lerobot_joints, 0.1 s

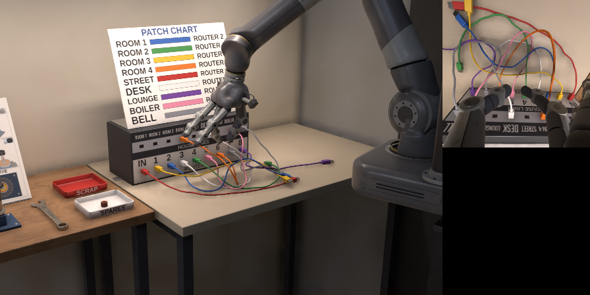R joints 12 22 26 109 -31 48 -65, 605 86 138, 19 -1 -98, 23 97 4, 18, tips 0 -22 176, 30 124 157, 0 19 178, -30 125 157. Torso joints 773. Base. Camera -402 1374 604, 59 -75 -29, -78 -62 0
{"j1.pos": 12.1, "j2.pos": 22.2, "j3.pos": 26.4, "j4.pos": 109.0, "j5.pos": -31.2, "j6.pos": 48.5, "j7.pos": -64.5, "grip.pos": 12, "thumb_x.pos": 0.0, "thumb_y.pos": -21.6, "thumb_z.pos": 176.0, "index_x.pos": 30.3, "index_y.pos": 124.4, "index_z.pos": 156.8, "middle_x.pos": 0.0, "middle_y.pos": 19.5, "middle_z.pos": 178.4, "ring_x.pos": -30.3, "ring_y.pos": 124.6, "ring_z.pos": 156.9, "t1.pos": 772.9, "forward.pos": 0.0, "left.pos": 0.0, "turn_left.pos": 0.0}

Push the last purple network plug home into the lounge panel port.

{"j1.pos": 17.2, "j2.pos": 18.9, "j3.pos": 26.9, "j4.pos": 115.2, "j5.pos": -27.9, "j6.pos": 45.6, "j7.pos": -68.4, "grip.pos": 11, "thumb_x.pos": 0.0, "thumb_y.pos": -21.6, "thumb_z.pos": 176.2, "index_x.pos": 30.3, "index_y.pos": 124.6, "index_z.pos": 156.6, "middle_x.pos": 0.0, "middle_y.pos": 19.2, "middle_z.pos": 178.5, "ring_x.pos": -30.3, "ring_y.pos": 124.1, "ring_z.pos": 156.7, "t1.pos": 772.9, "forward.pos": 0.0, "left.pos": 0.0, "turn_left.pos": 0.0}
